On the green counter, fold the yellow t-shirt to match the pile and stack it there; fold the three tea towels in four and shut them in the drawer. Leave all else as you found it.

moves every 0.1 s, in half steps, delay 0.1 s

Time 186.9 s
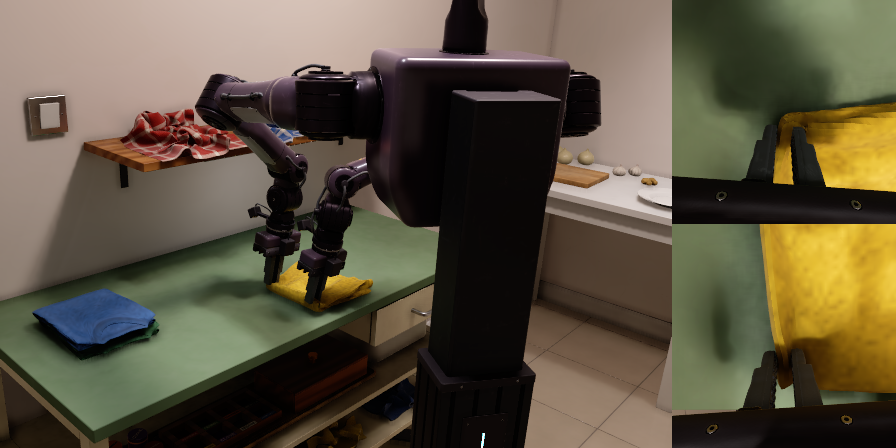C520 R494674607480598504567510573013e573572615 L468674631487599498567511573013e449557583

hold
hold
R504496499500500500513 L502496499501500502513
hold
R502496499500500500514 L501496497
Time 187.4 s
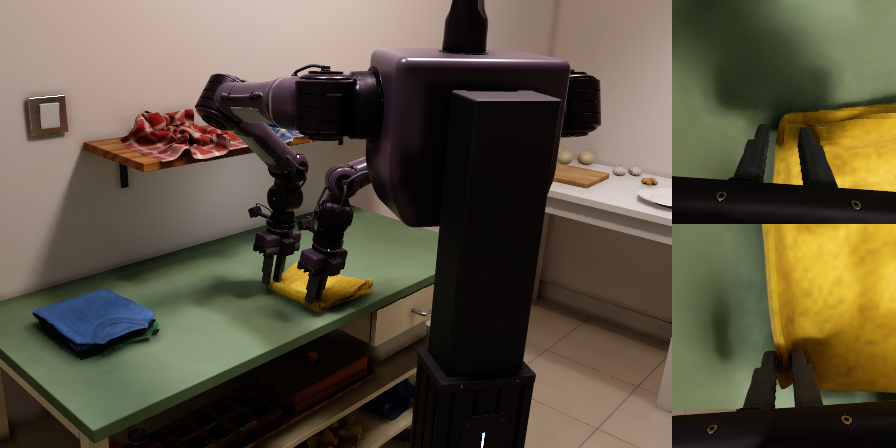C520 R494674607480598504567510573013e573572616 L468674631486599498567511573026e449557583

R499496496 L501494497
R499494496500500500515 L499494496
R499494496 L498494494
R499492496 L498492494500500500503
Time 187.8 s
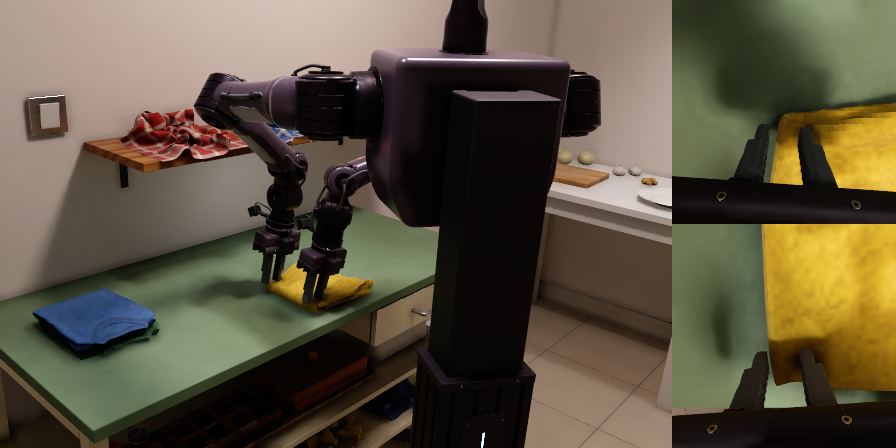C520 R494673607480598504567510573028e573572616 L468673630486599498567511573026e449557582

R499486496 L501486497502500499500
R501478497503500501500 L503480498502500499504
R502472499 L502472496502500499500
R502470499503500501503 L502468499503500501505
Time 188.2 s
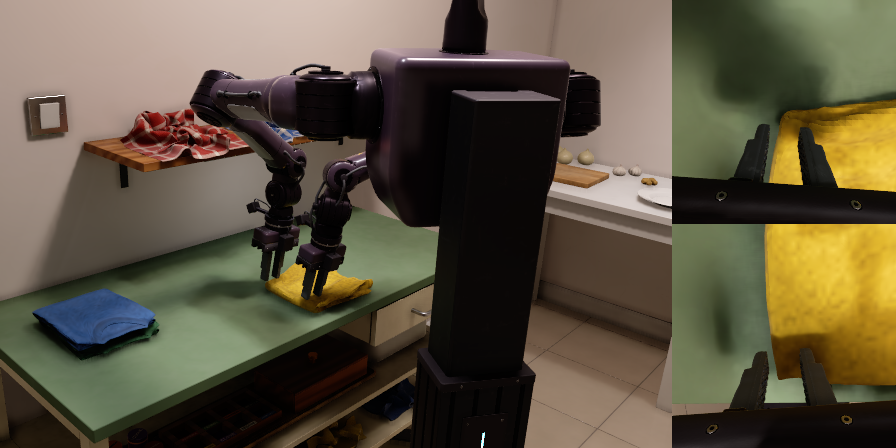C520 R493670607480598505567510573028e573570616 L467670630487599499568510573029e447555581

R503470498503500498500 L502468499503500501500
R503472498 L503472498502500499500
R502476499502500499500 L502476499502500499500
R504482502 L504482499502500499500
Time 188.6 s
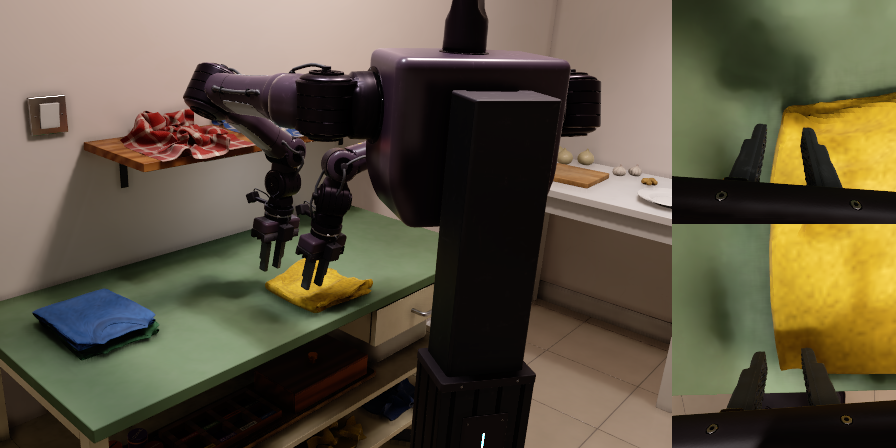C520 R493664606481598507567508574031e573567617 L467664630487599501568508573031e444552579

R509488503502500499500 L509488506502500499500
R517492511501500497500 L513490513502500499503
R525492520501500497500e508486509 L522492522501500497500
R532492527501500497503 L529492529501500497500
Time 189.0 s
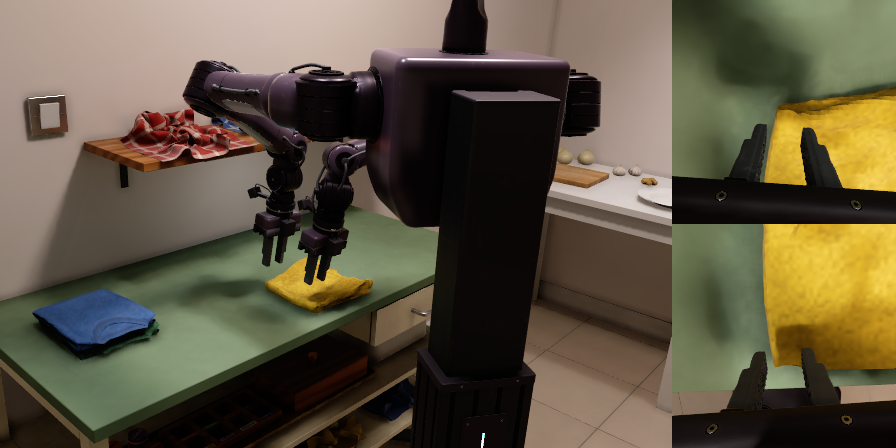C520 R495662609483598508567506574031e574566618 L469662632488599502568506573031e444551579

R538492532499500496500 L535492535
R541494537499500496504 L538492540502500499505
R544494541 L541494545
R547494543499500498500 L544494548502500499500
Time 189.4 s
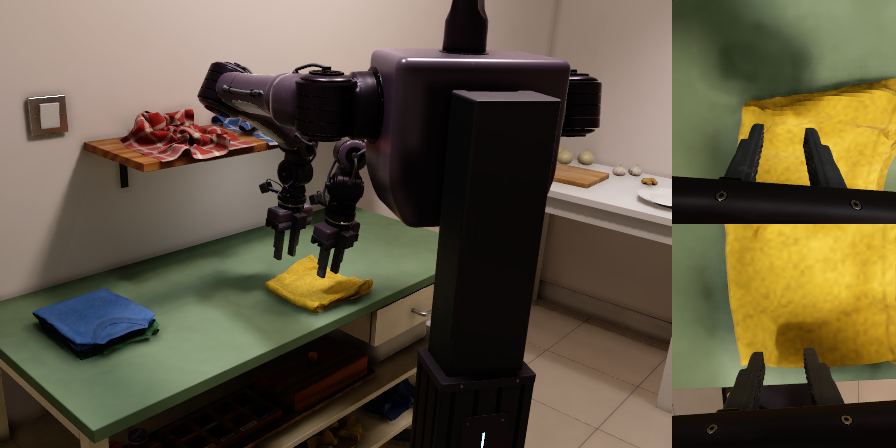C520 R503661617485599508568504573035e580563622 L476660641490599503568505573036e450551584

R549494545501500497500 L544494548501500497500
R549496545499500496500e535486513 L544494548
R549496545e529482512 L544494548502500499500
R546496541501500497503e533490510 L541496545503500498503
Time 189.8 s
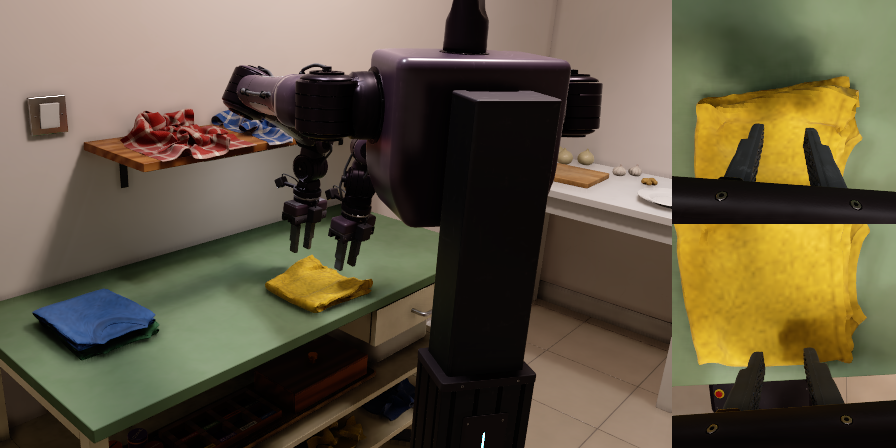C520 R513660627488599507568503574035e589561625 L486660652491600503568504573036e461554591

R544496538501500497500e532494508 L539496541
R538498532499500496504e518494505 L535496535501500497500
R533496528 L530496531
R523496521501500497505 L521496525502500499500
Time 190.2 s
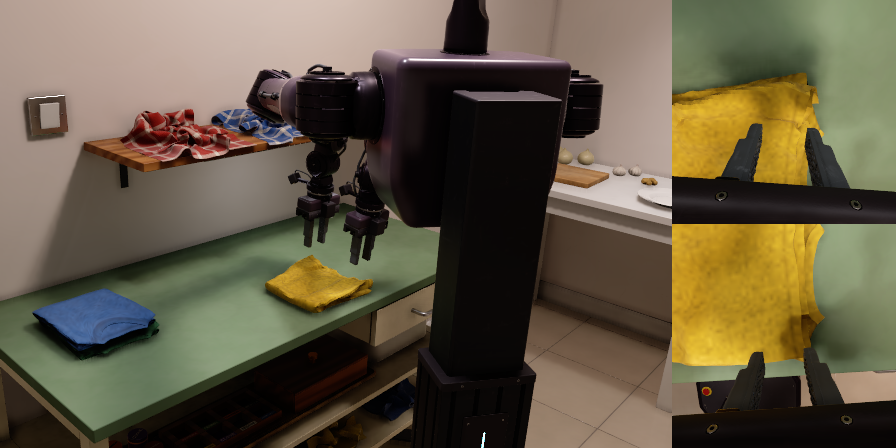C520 R522659635490599507568502574038e595558627 L494659661493600503568502573039e472556597

R516498513501500497500 L514496515503500498500
R510498508501502497500 L508498504
L502498499
hold
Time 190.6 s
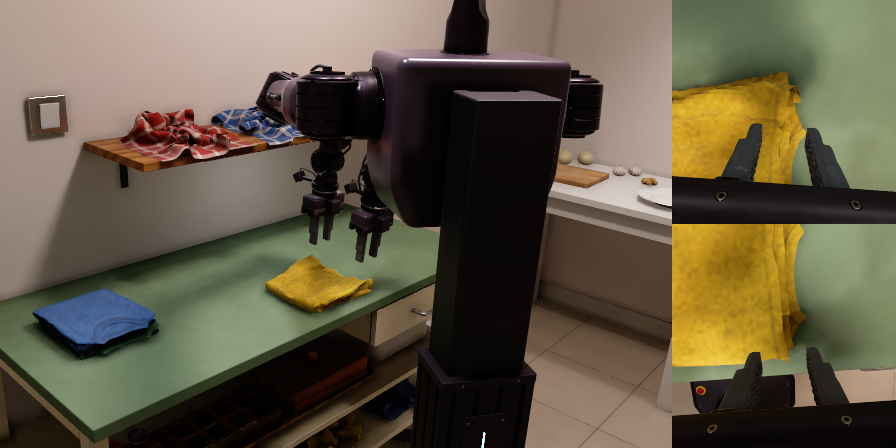C520 R525659638492599507568500573040e598557628 L497659665494600505568500573039e476557598

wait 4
R501500497
hold
R501498497
R501498497
hold
L501500497500500500503
R502504496 L499504498501500502500
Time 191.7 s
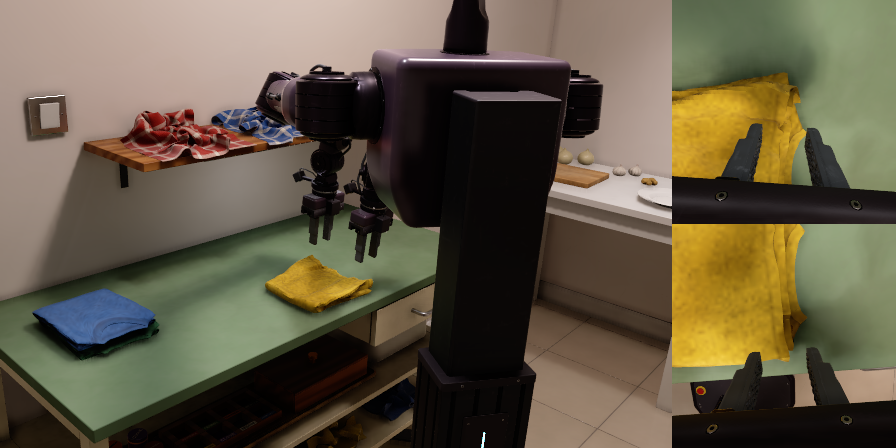C520 R525659638492599507568500573040e597557628 L497659665494600505568500573039e476557598

R502510496499498503500 L498508501503500505500
R504516495 L498516504506500506500
R506522494499500503500 L496522505505500504500
R506526494501500504500 L496526505505500504500
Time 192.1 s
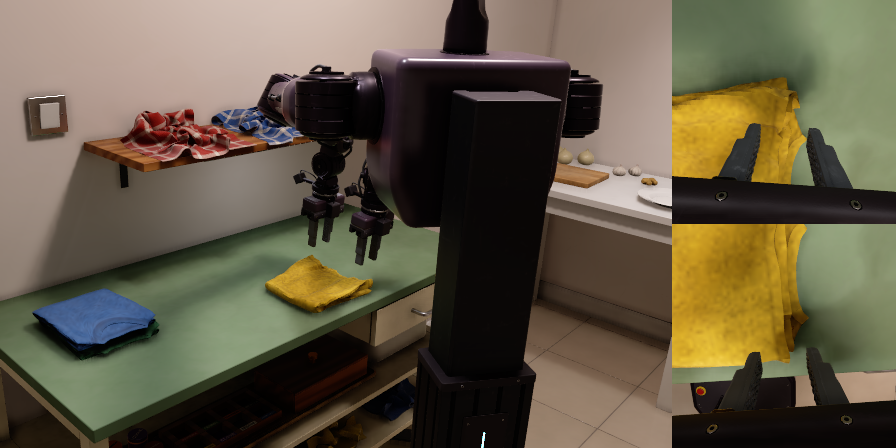C520 R525661638491599507568501574040e598559627 L496661666492599507568500573042e477558599

R506528494501500504503 L494526506506500506500
R504526495 L498526504504500507503
R504524495499500503500 L497522502503500505500
R502522496 L499520498504500502500
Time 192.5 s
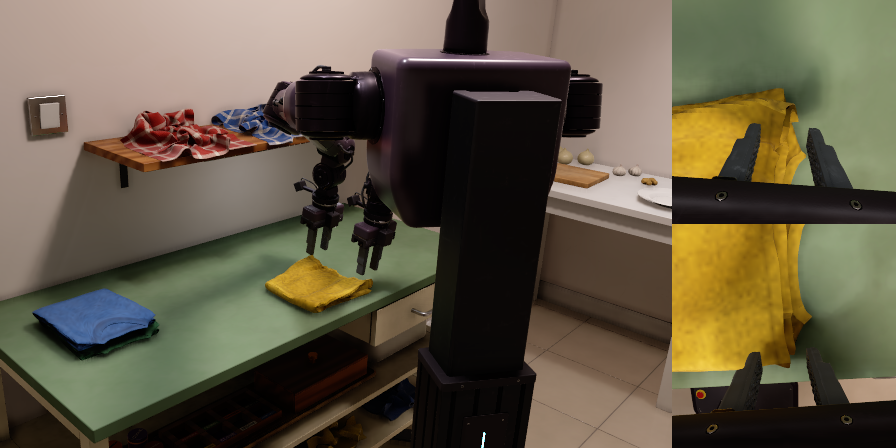C520 R526668637488599507568503574040e599563627 L495668668488599510568501574042e481562599

R501520497 L499518498
R499518496e491508497 L499520496
R501518497e491506497 L499518496
R500516500 L501516497
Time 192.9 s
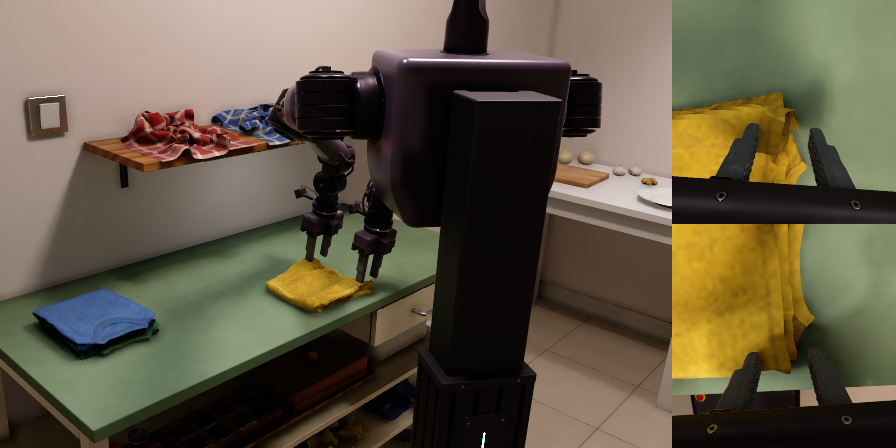C520 R527673636487599506568504574043e599565626 L495673668487598512568500574045e483566598

R502514499 L502514496
R502510496 L501508494
R501506497500500500494 L499504496500500500494
R498502497 L497502495
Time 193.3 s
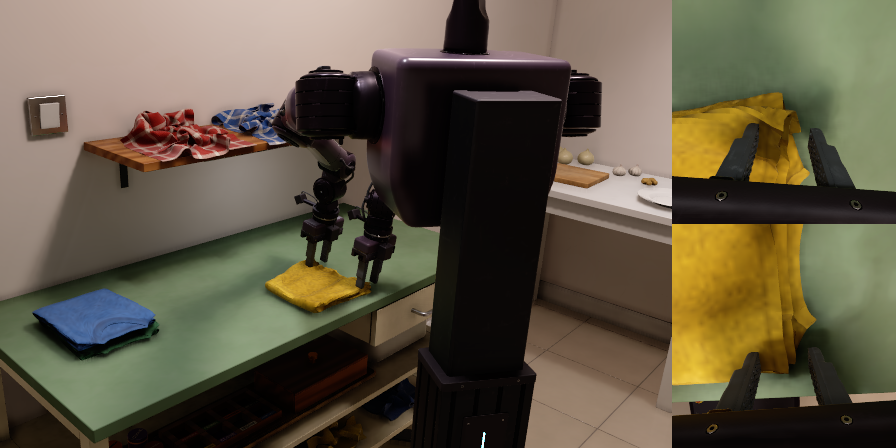C520 R527676636487599506568504574043e598567626 L495676668487598512568500573045e485568598

R497500495501500502490 L497500492500500500489
R497498495 L496498491
R498498494500500500485 L497496492500500500494
R498498494 L497496492
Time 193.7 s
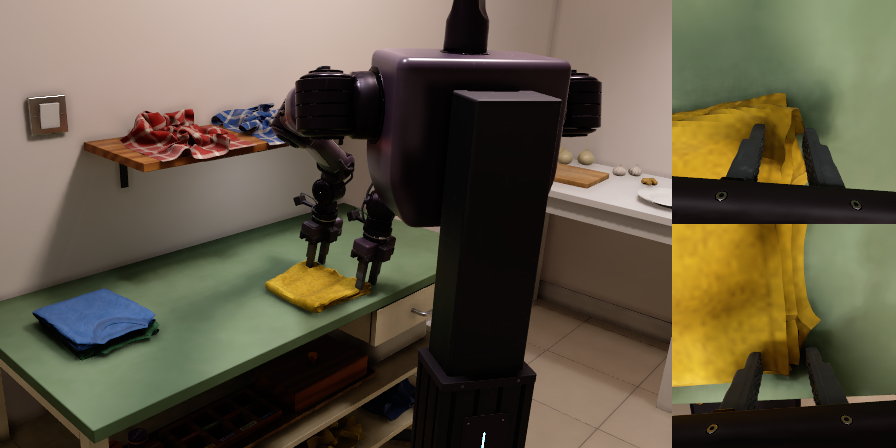C520 R526676636487599507568504574033e598567626 L494677667487599512568500574034e484568598

R497498495500500500496 L497498492500500500495
R497498495 L496498493
R498500494500500500495 L497498492500500500495
R498500494 L496496491
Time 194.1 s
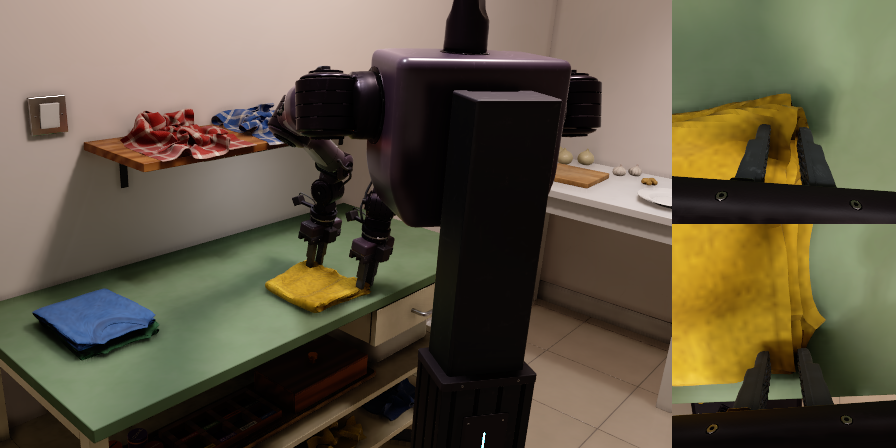C520 R525676635487599506567504574024e597568625 L493677666487599511568500573024e483568598

R497498495502500499496 L496498491501500502495
R497498495 L496498493
R498498494500500500492 L497498492500500500493
R497498492500500500492 L495498492500500500493
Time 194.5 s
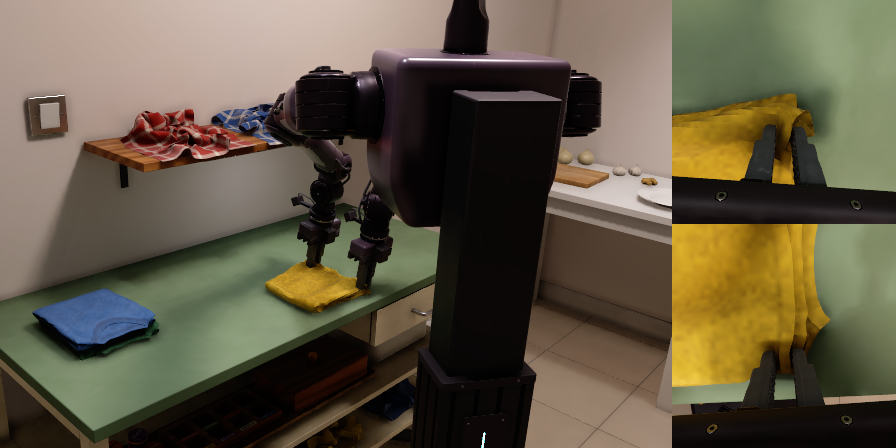C520 R524676634487599507568503574015e596568625 L492677665487598512568500573014e481567598

R496500491500500500495 L495498492500500500495
R496500493 L497498492
hold
hold
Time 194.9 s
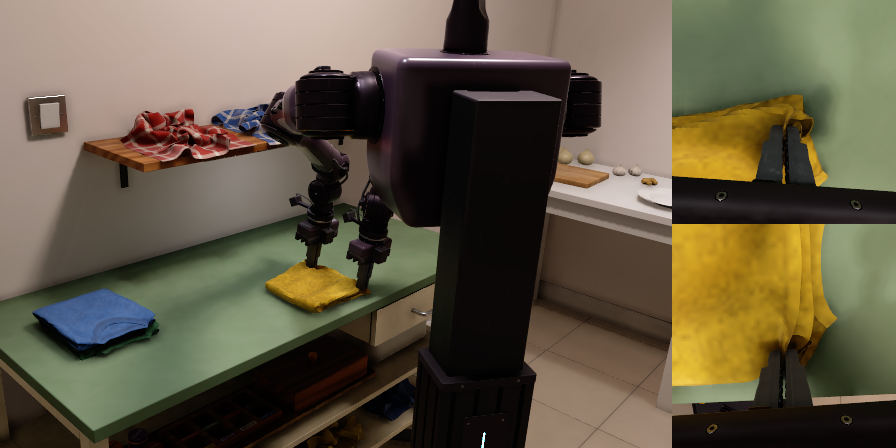C520 R523677633487599507568503574003e595568625 L491676664487598512568500573003e479567597

hold
R501492497 L499492496
R499486496 L498486494499500498500
R499480496 L496478493
R498474494 L496474491e492480503
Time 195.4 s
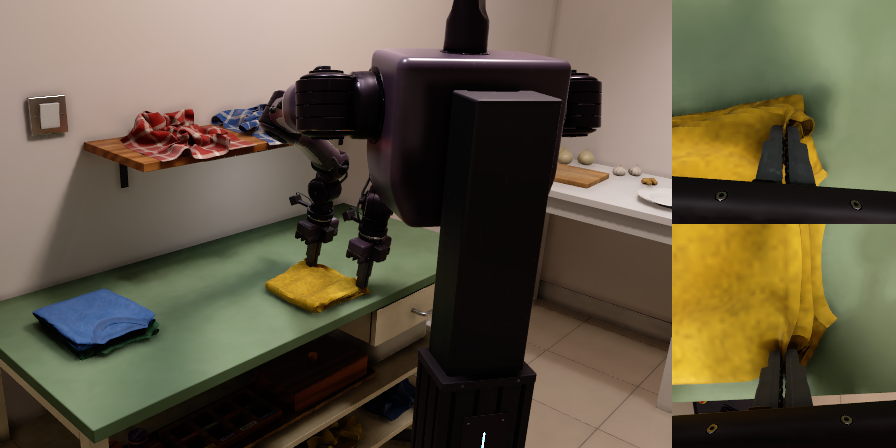C520 R523675633487599507568504574003e596568625 L491675664487599511568500573003e478566597

R496470493 L496470491
R495472492 L493470490499500498500
R492474488e489484502 L492472488
R488474486 L490474485497500499500
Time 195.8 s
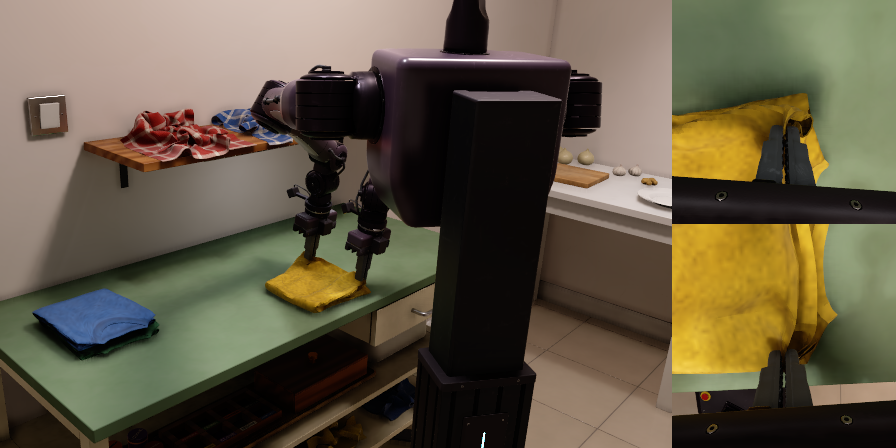C520 R522670632487599507568504574003e596565626 L490669663488599511568500573003e473561597

R485472481 L487474480497500499500
R483472478501500502500 L482472476
R481472474 L481470474499500498500
R480472473 L479472471
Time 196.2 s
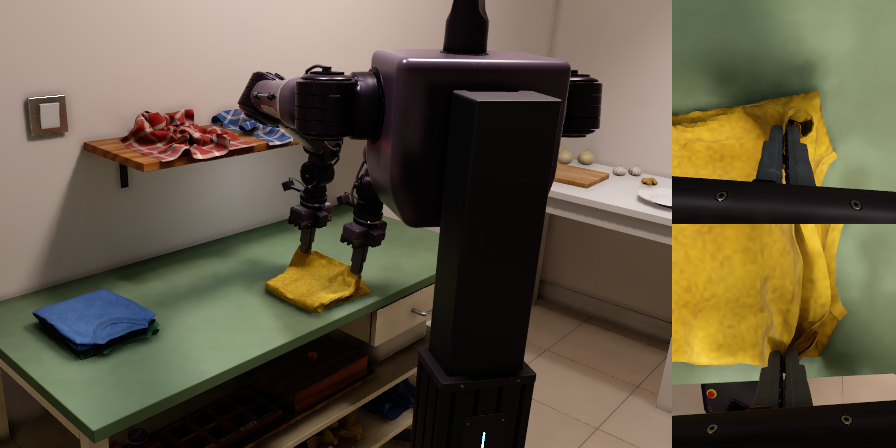C520 R519664628487599507568504574003e594562626 L487664659489599510568500573003e467556595

R477474472 L479472471
R480476473 L480474473499500498500
R482478476 L482478476
R484482479501500502500 L486482478497500499500
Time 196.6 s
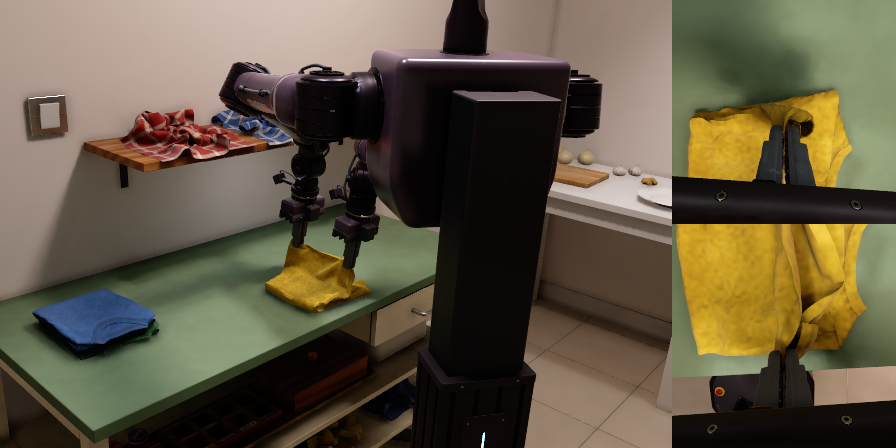C520 R514658623487599507568504574003e591560626 L482658654490599509568500573003e458552590

R490486485 L490486485
R496490491 L493492490
L500496493499500498500
R501498497
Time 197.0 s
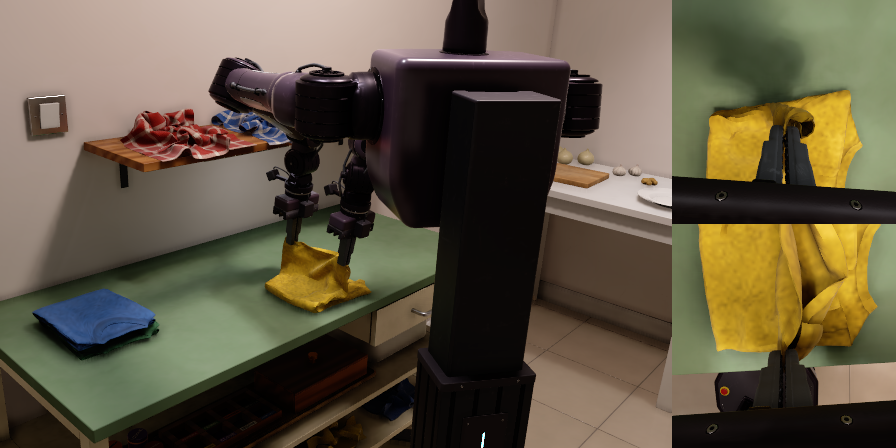C520 R511655619486599508568504574003e588560625 L479655650490599508568500573003e455550588

hold
L501498497
hold
hold
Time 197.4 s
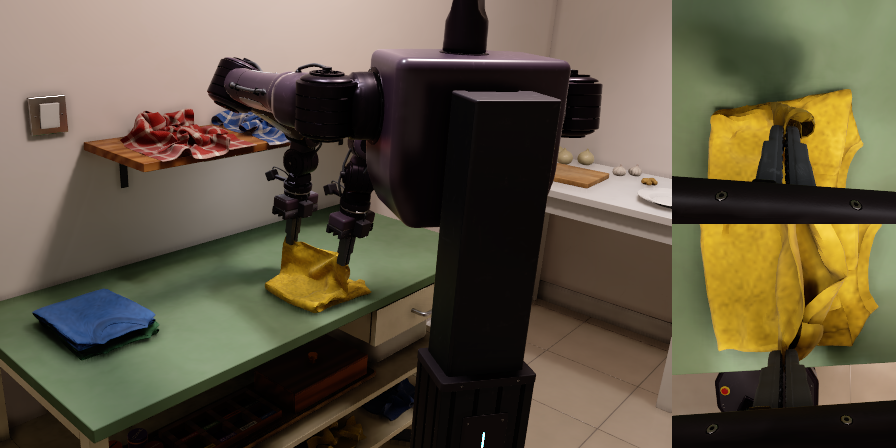C520 R511655619486599508568504574003e588560625 L479655650491599508568500573003e454550587

hold
B499502500
B494509500
B487519500
B480530500
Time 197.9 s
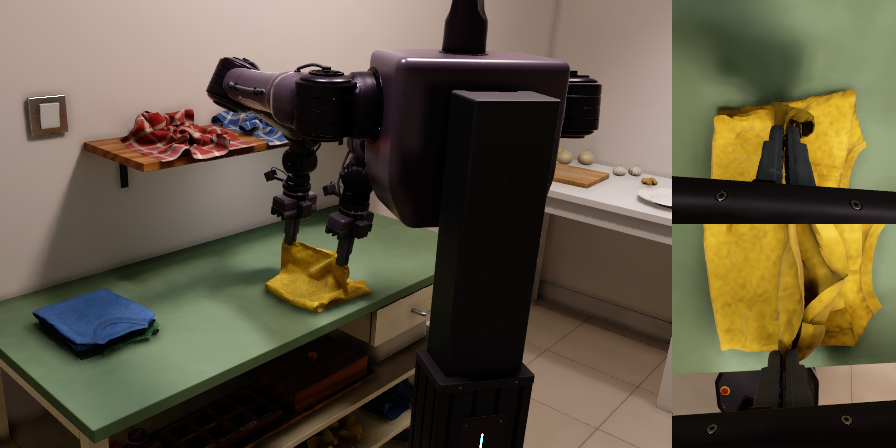C520 R509656618486599507568504574003e587560624 L478655649491599507568501573003e453549586

B474539500
B469546500
B466550500
B466551500
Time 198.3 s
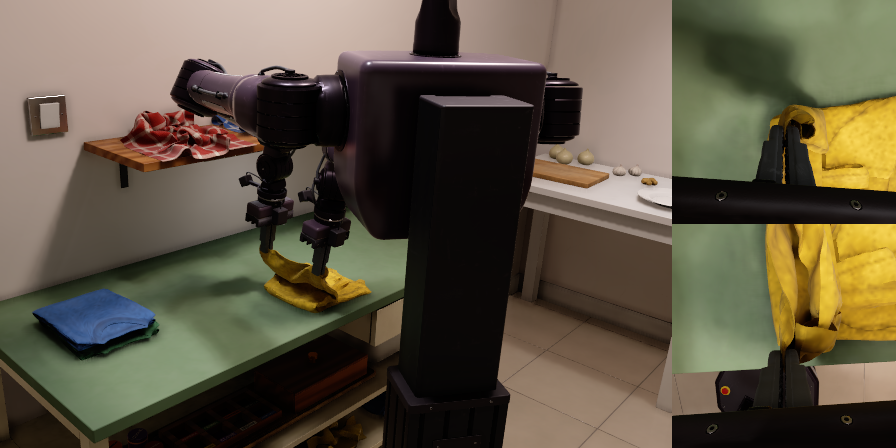C520 R494655601486599508567504574003e574560610 L462655632491599508568500573003e439549571

B467549499
B470545499
B474539500
B480530500
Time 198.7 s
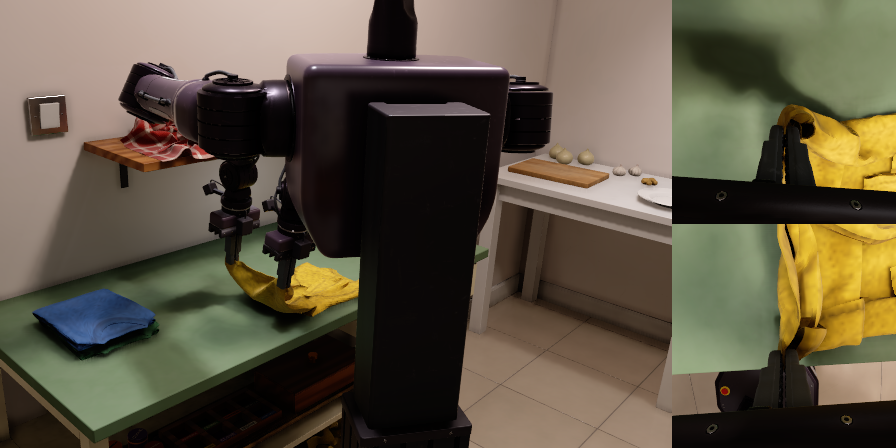C520 R477655582486599508568504573003e556560590 L445655613491599508568500573003e422550553

B487520500
B494509500
hold
hold
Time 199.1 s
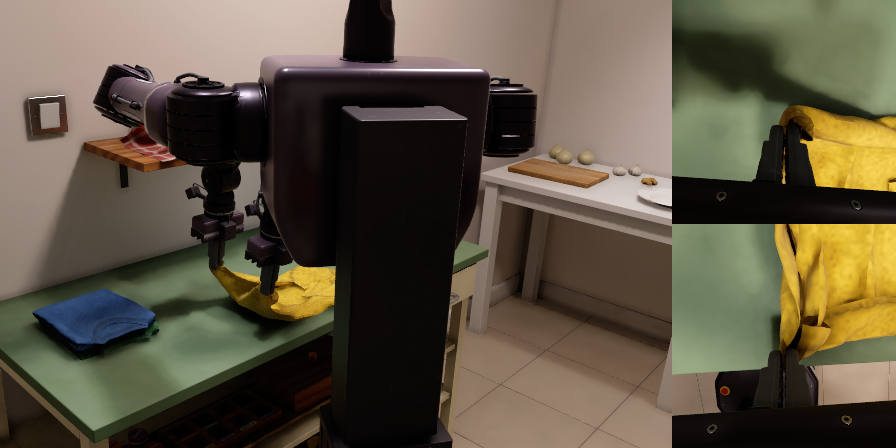C520 R471655576486599508568504573003e549560582 L439655606491599508568500573003e415550545

hold
hold
hold
hold
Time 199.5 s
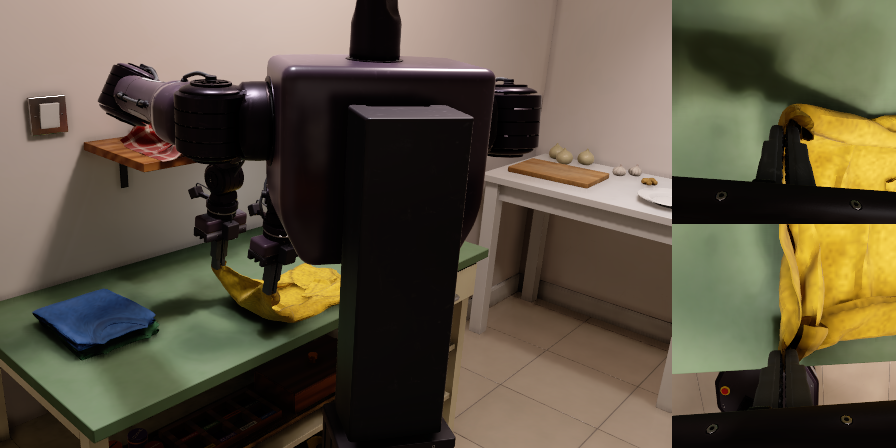C520 R471655576486599508568504573003e549560582 L440655607491599508568500573003e415550544

hold
hold
hold
hold
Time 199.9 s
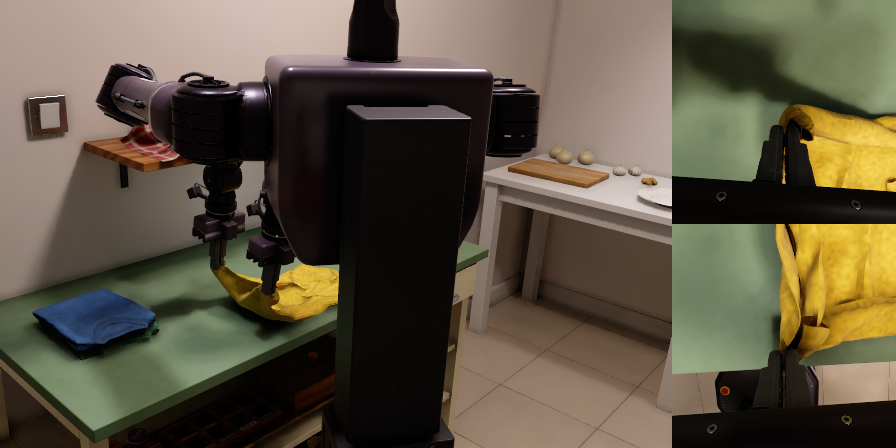C520 R471655576486599508568504573003e549560582 L439655607491599508568500573003e414550544

hold
R498502494 L498500494
R496506493498500501500 L496506493498500501500
R493512490 L493512490
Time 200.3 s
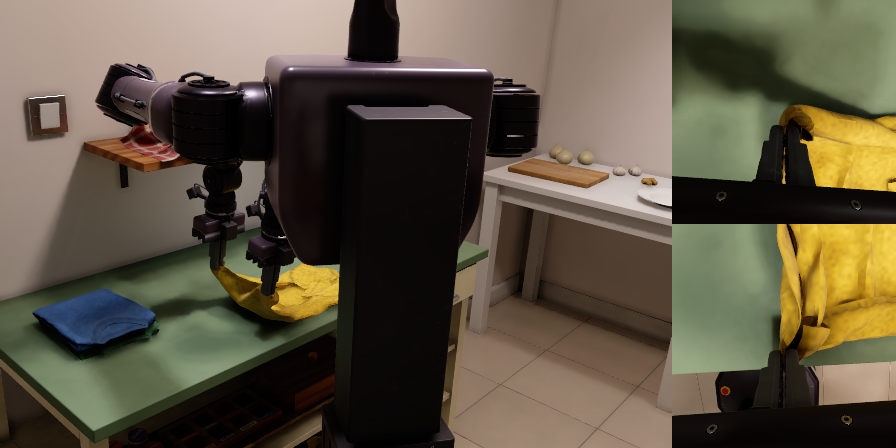C520 R471656576486599507568504573003e548560582 L439656606491599508568500573003e414550544

R491516487498500501500 L490516488498500501500
R490522485498500501500 L487522484498500501500
R487524484 L486524483498500501500
R487522484498500501500 L487522484498500501500
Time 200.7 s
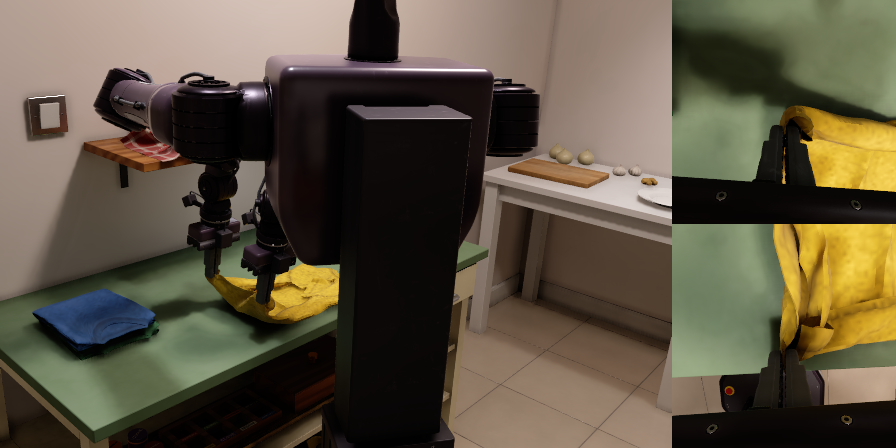C520 R468660573486599506568506573003e546563581 L436660604490599506568502573003e414551544

R488522486 L488522486498500501500
R491524487498500501500 L490522488497500502500
R491526487 L490524488
R491526487498500501500 L491526487
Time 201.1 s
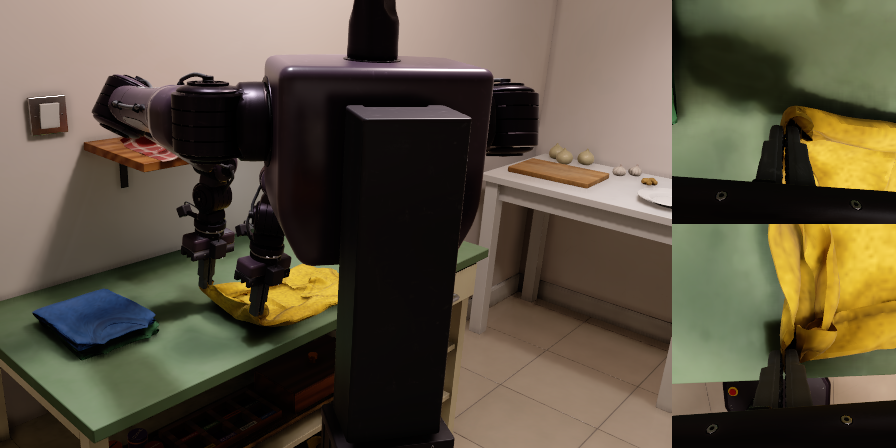C520 R465666570485599504568507573003e543567578 L433666601490599504568504573003e413554543

R491528487497500502500 L490528485498500501500
R492528488 L490528488
R491528489498498501500 L492528488498500501500
R493526490e482510488 L493524490498498501500
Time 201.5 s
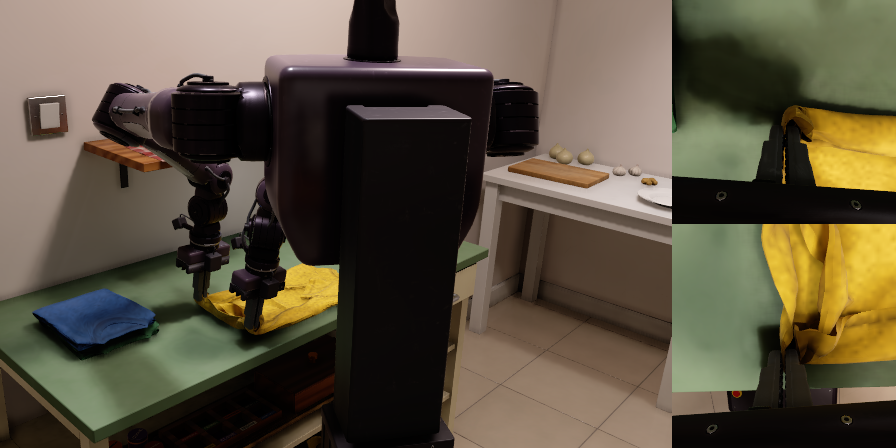C520 R463672568484599503567509573003e540571576 L431672599489599503568505573003e413558543

R495520492498500501500 L493520490
R497514492 L497514492498500501500
R500508493498500501500 L498508494
R501502497 L501504494498500501500
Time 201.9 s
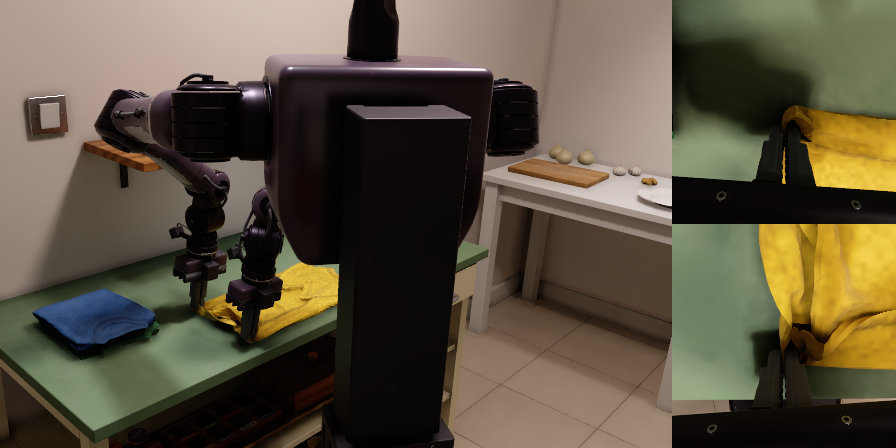C520 R461677566484599501567510573003e538573574 L429677598489599502568506573003e414561543

R502500499
hold
L501498497
hold
R501498497500500500510 L501498497500500500510
R499498496500500500505 L499500496500500500505
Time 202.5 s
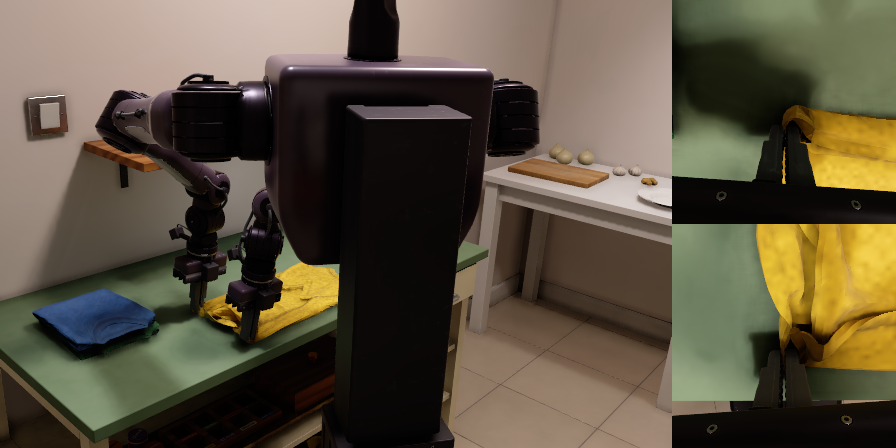C520 R461677566484599501567510573003e538574574 L429677597489599501568507573003e414561543

R497500492500500500507 L497500492498500501507
R496500491 L493500490
R495500492500500500512 L495500492500500500509
R495500492 L495500492
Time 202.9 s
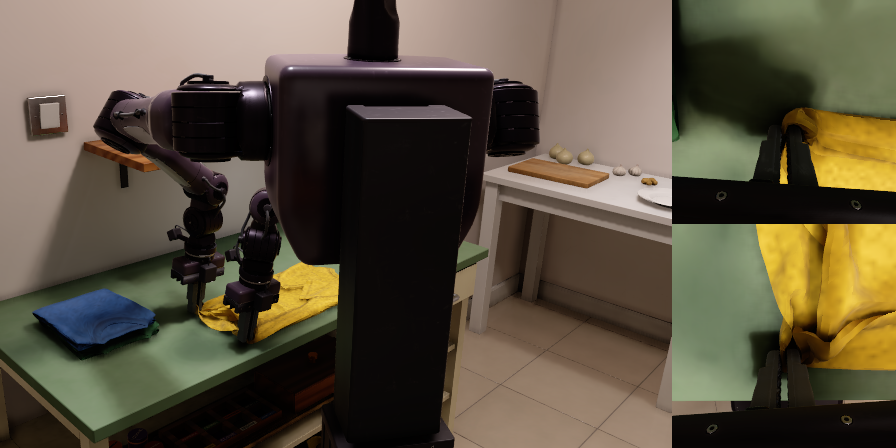C520 R460677565484599501567510573006e537574573 L428677596489599501568507573009e414561542

R496500491498500501514 L497498492500500500505
R498498494 L497498492
R498498494 L498498494
R498498494499500503500 L498498494
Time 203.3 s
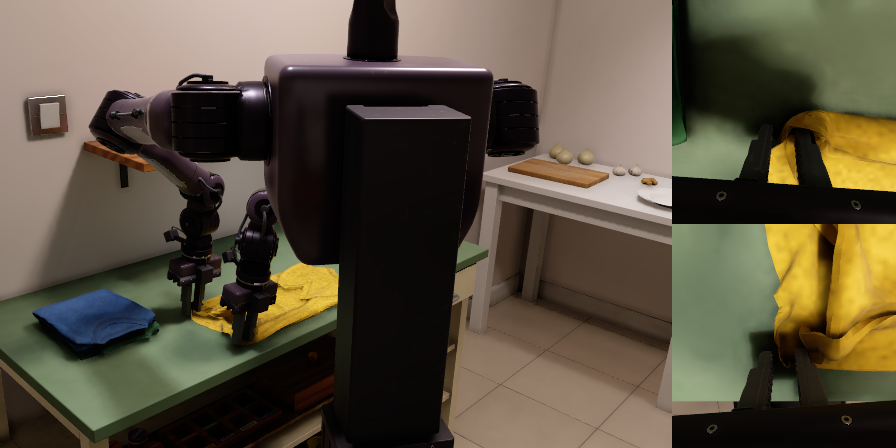C520 R459678564484599500567511573020e535575572 L427678595489599501568507573020e412561541

R498500494498500504500 L498498494
R498500494 L498498494
R498498494497500502503 L497498492500500500503
R495496492496500505500 L493498490
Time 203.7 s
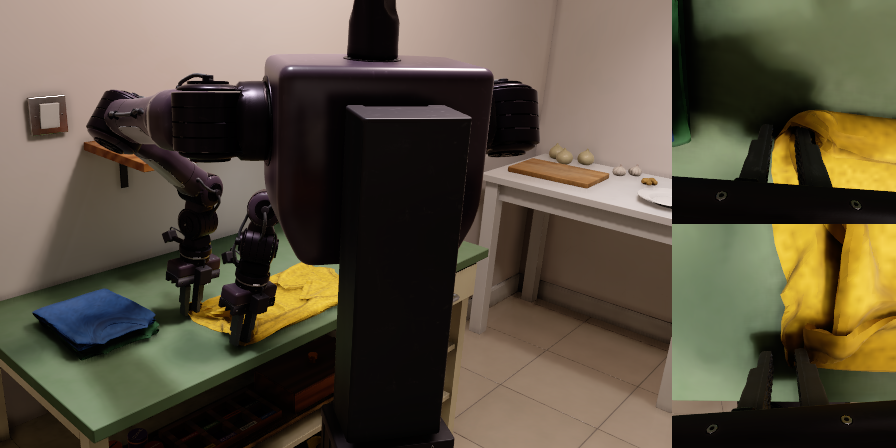C520 R458678563482598499567513573020e536575572 L426678594489599501568507573020e411561540

R493498490 L492498488499500503500
R491498487497500502500 L491496487
R490498485495500503500 L489496483498500501500
R490496485 L487496484498500501500e492508491
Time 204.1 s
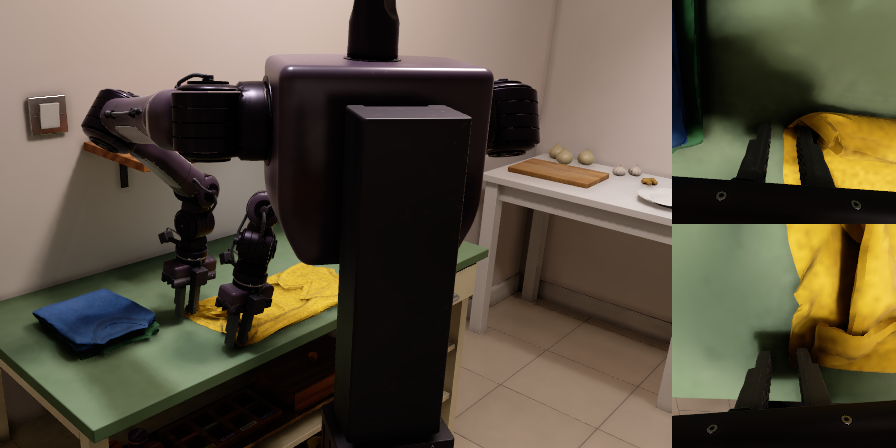C520 R455678560480598496567517573023e536576572 L424678591488599500568508573023e410560539

R491496487498498504500 L490496485497500502500e495510492
R493496490498498504500 L494496487
R498494494498500504500 L498492494
R506484501 L502484499503500501500
